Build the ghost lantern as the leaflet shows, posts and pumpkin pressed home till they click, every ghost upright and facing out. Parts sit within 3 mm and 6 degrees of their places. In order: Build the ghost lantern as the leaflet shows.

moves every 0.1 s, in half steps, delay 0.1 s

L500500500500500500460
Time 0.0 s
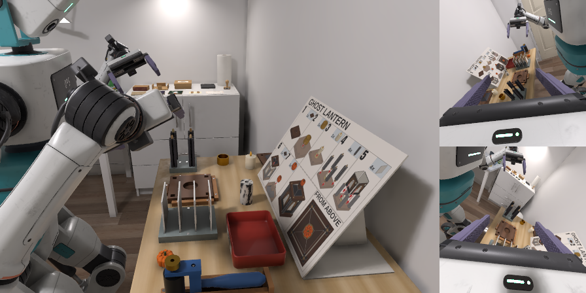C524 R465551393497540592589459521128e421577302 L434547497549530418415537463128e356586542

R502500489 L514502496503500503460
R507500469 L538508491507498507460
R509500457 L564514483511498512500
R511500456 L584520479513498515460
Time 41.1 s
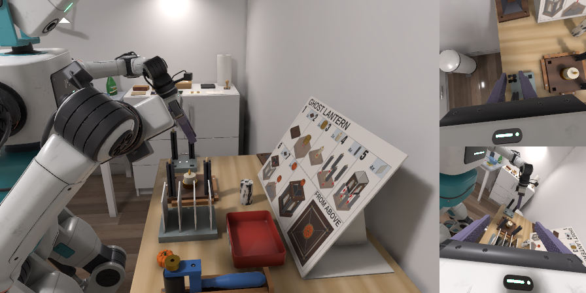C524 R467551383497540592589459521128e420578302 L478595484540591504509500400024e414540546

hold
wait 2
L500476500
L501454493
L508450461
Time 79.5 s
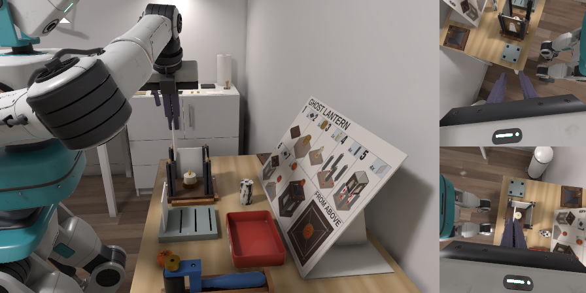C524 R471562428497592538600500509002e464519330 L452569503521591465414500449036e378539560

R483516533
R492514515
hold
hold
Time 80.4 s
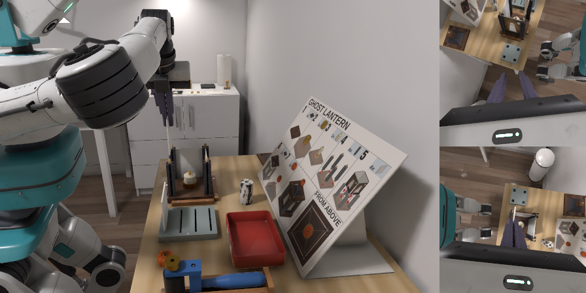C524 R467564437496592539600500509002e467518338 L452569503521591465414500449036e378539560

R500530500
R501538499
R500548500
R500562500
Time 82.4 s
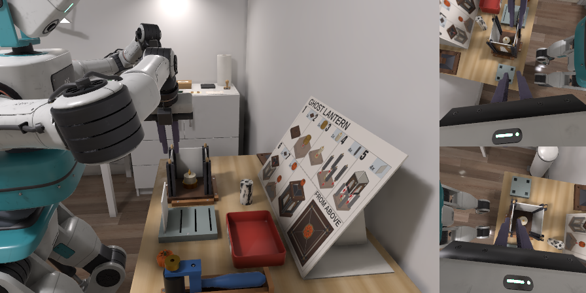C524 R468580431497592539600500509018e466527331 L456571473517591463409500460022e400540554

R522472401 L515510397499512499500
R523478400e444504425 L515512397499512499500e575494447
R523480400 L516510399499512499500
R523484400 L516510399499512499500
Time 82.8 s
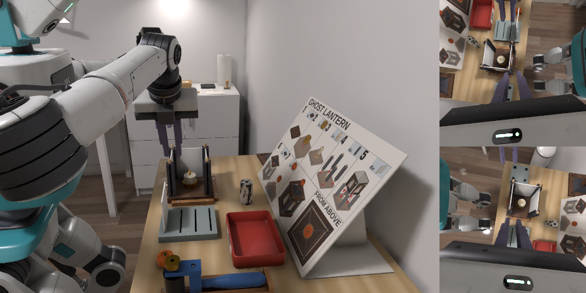C524 R473574409497592539600500509018e455528314 L460573450513591461405500468022e419539542

R525488398 L516512399499510499500
R525488398 L516514399499510499500
R522488398 L515516400499512499500
R522490398 L515516400499512499500
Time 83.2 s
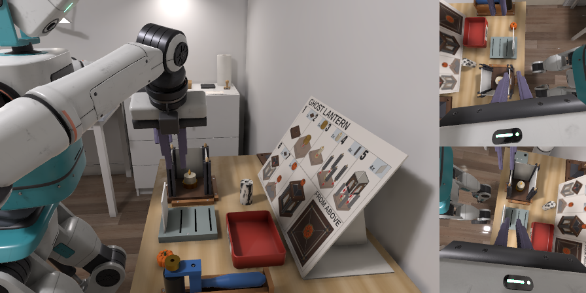C524 R478571387496592540600500509018e442531302 L463576427509591460403500477022e434538525

R523492400 L515518400499512499500
R522496404 L515520400499512499500
R519498420 L516524404499510499500
R515498441 L514528413499510499500
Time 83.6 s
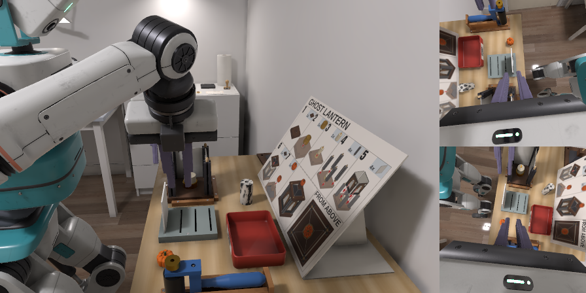C524 R483569367496592540600500510018e431534295 L466580408506591459401500485022e444539506

R508498470 L511528437499508499500
R502500491 L508526461499504499500
L503516484499502499500
hold
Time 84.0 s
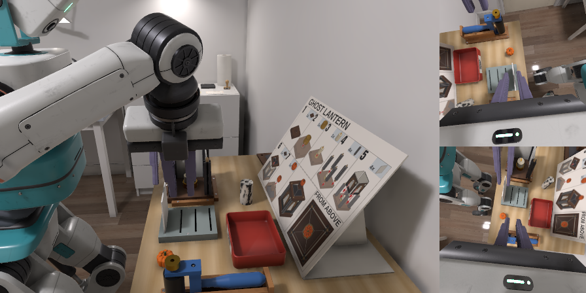C524 R485569359496592539600500510018e429534294 L468586393503591459400500491022e446541492

hold
hold
hold
L499526499497502500500
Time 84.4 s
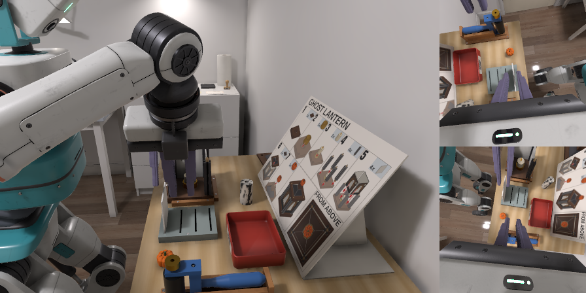C524 R485569359496592539600500509018e429534294 L468586393504591458400500491022e446541492

L499552499
L499554499
L499542499
L500524500
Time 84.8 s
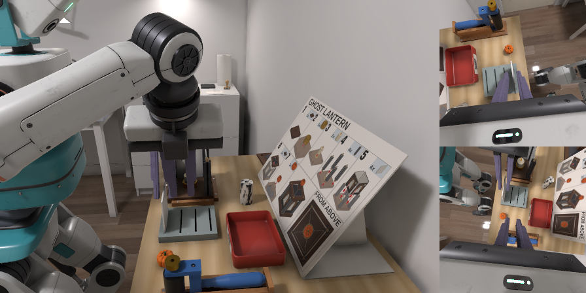C524 R485569359496592539600500509018e429534294 L468596392503590457400500492022e446546493

hold
hold
L499500501500500500478
hold
L500500500
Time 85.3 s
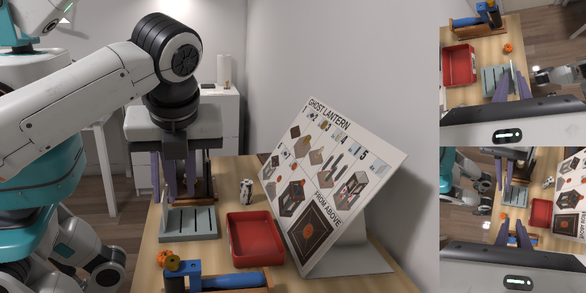C524 R485569359496592539600500509018e429534294 L468598393503590457400500492022e446548493

hold
hold
hold
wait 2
L500480500500498500500
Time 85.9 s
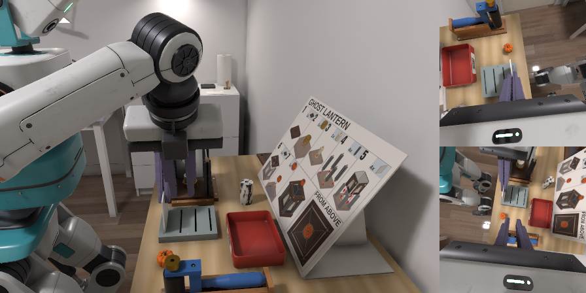C524 R485569359496592539600500509018e429534294 L468598393503590457400500492003e446548493

L501460501500492500500
L504454501501480499500
L507458504501468499500
L506462508500466500500
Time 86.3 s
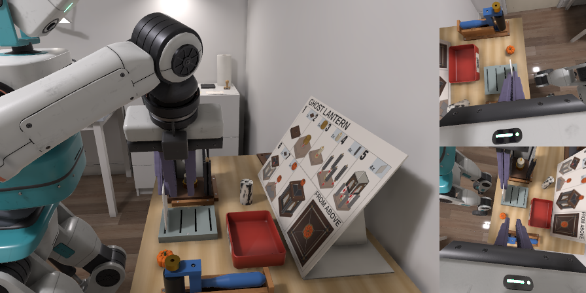C524 R485569359496592539600500509018e429534294 L468591393507590458401500484003e446544493

L508462512499464501500
L509464514500464500500
L509464517500464500500
L509464519500464500500
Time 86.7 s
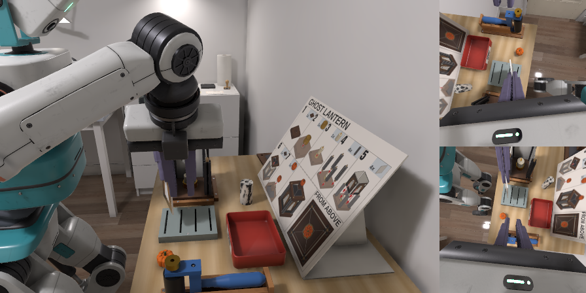C524 R485569359496592539600500509018e429534294 L470583395518590461409500458003e446537494

L512466522500464500500
L512468522500464500500
L511470524500464500500
L511470526500464500500
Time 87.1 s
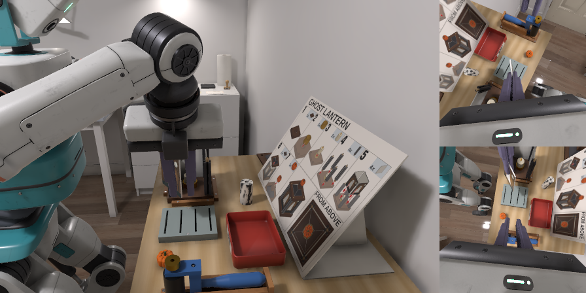C524 R485569359496592539600500509018e429534294 L473575400528590467424500435003e446531495

L511472529501464499500
L511474529501464499500
L513474531500464500500
L514474532500466500500
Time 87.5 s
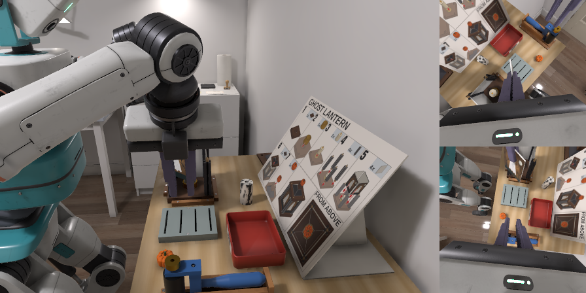C524 R485569359496592539600500509018e429534294 L475569406536590477445500416003e445525495

L513476533500466500500
L512478535500464500500
L512482535500464500500
L513484536500464500500
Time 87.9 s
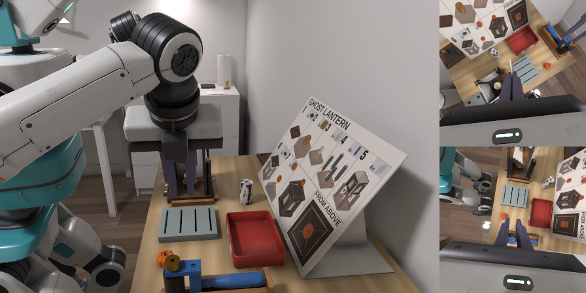C524 R485569359496592539600500509018e429534294 L478564413541590487470500405003e444520496

L513488539501464501500
L513496536503466500500
L512504532501468499500
L507510519500476500500
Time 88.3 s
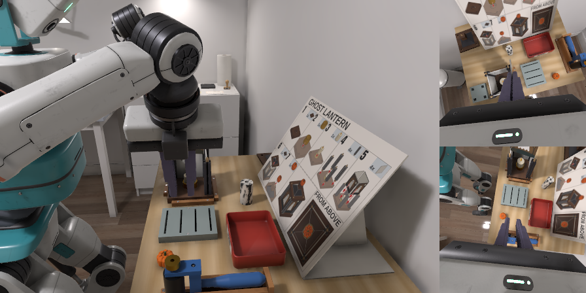C524 R485569359496592539600500509018e429534294 L481561422543590499497500400003e443517495

L502510510500486500500e497490500
L500508503500494500500e496488502
Le499498501
hold
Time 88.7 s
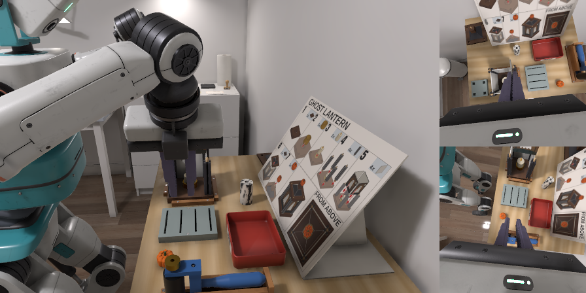C524 R485569359496592539600500509018e429534294 L482563425543590504509500400003e443515495

hold
hold
L497504500
L496512499500502500500
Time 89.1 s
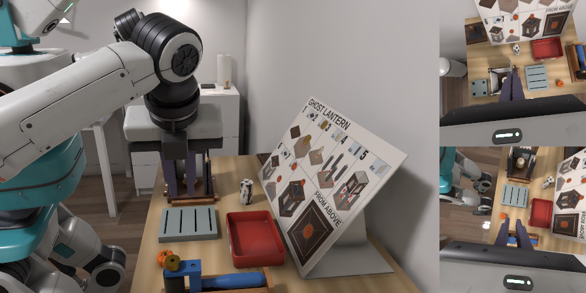C524 R485569359496592539600500509018e429534294 L482563425543590504509500400003e443516495

L497522497
L499530499
L500540500
L500548500
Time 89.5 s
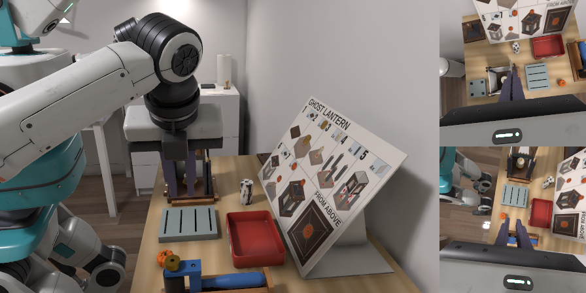C524 R485569359496592539600500509018e429534294 L481569424543590504509500400003e443518496

L501562501
L501576501
L501580501
L500574500
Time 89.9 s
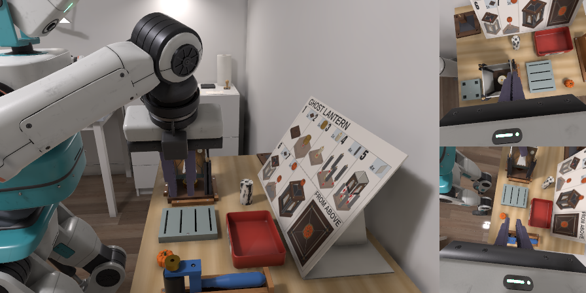C524 R485569359496592539600500509018e429534294 L481584424543590504508500400003e445525497

L500556500
L500536500
L500516500
hold
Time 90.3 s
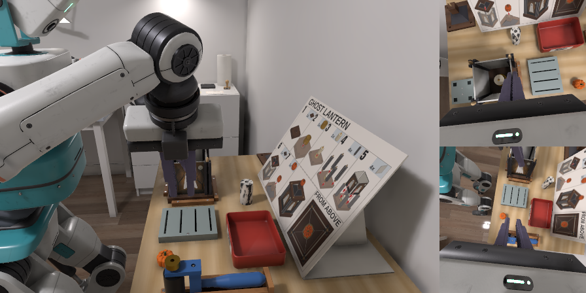C524 R485569359496592539600500509018e429534294 L481595424543590504509500400003e445531497

hold
L500500500500500500516
hold
hold
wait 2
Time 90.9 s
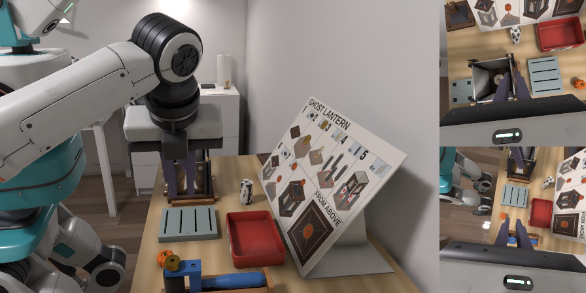C524 R485569359496592539600500509018e429534294 L481595424543590504509500400019e446532497

hold
L500486500
L500462500
L506444514500498500538
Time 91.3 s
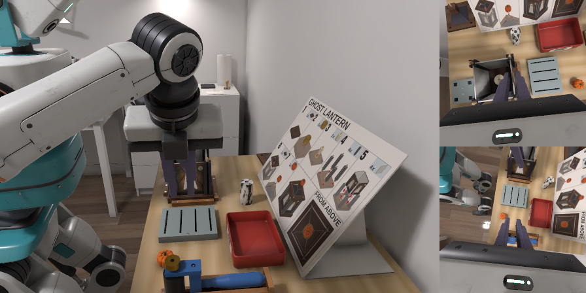C524 R485569359496592539600500509018e429534294 L481592424543590504509500400019e445531497

L519440536500496500500
L531448561500494500500
L542466581500494500500
L548480592500492500500
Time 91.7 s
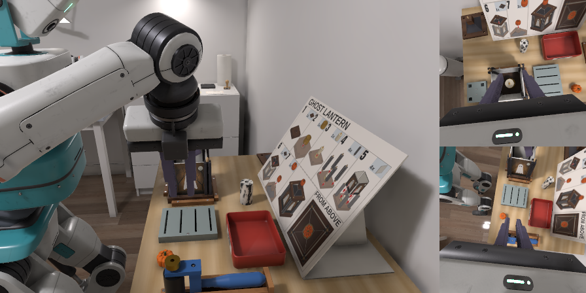C524 R485569359496592539600500509018e429534294 L486580434543590505512500401057e443525503

L550488597500492500500
L550494597501492499500
L550498597501492499500
L550500597500492500500
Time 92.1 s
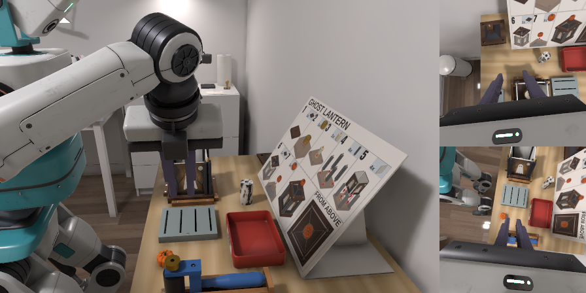C524 R485569359496592539600500509018e429534294 L497578455543590508518500402057e438526517

L550502597500492500500
L550506597501492499500
L551508595501492499500
L550510597501492499500
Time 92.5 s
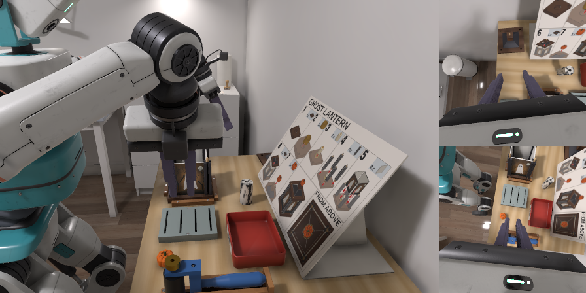C524 R485569359496592539600500509018e429534294 L509579477542590510523500403057e433528526

L550514597501492499500
L550518597501492499500
L549520595500492500500
L548524592499492499500
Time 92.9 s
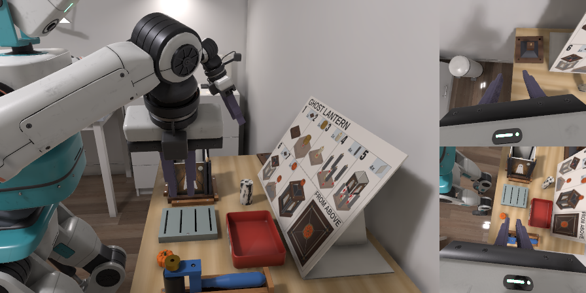C524 R485569359496592539600500509018e429534294 L520582498541590513529500404057e430531531

L550528591500492497500
L547536588501492499500
L544546580501494499500
L536546565501494499500
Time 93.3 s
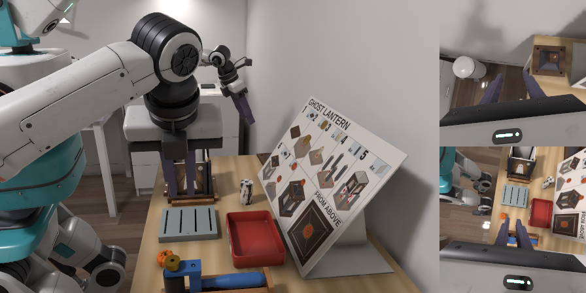C524 R485569359496592539600500509018e429534294 L530590518540590515535500406057e431535530

L524540546501494499500
L514528523
hold
hold
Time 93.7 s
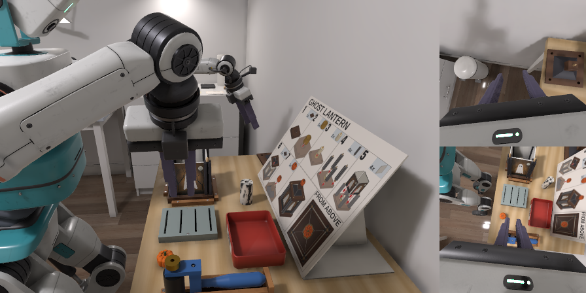C524 R485569359496592539600500509018e429534294 L535597527540590516537500407057e433539527

hold
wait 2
B500500499
B500500490
B500500473
